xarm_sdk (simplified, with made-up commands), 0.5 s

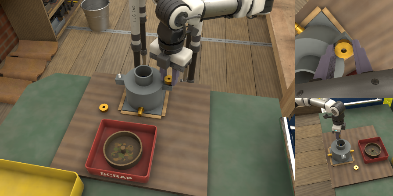R 671 18 126, 0 0 -100, 53 85 0, 29. Camera 1198 7 665, -64 -7 -77, -7 100 -3
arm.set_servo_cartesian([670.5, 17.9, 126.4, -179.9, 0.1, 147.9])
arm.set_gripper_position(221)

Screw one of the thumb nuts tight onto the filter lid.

arm.set_servo_cartesian([670.6, 16.9, 127.9, -179.9, 0.2, 187.3])
arm.set_gripper_position(337)
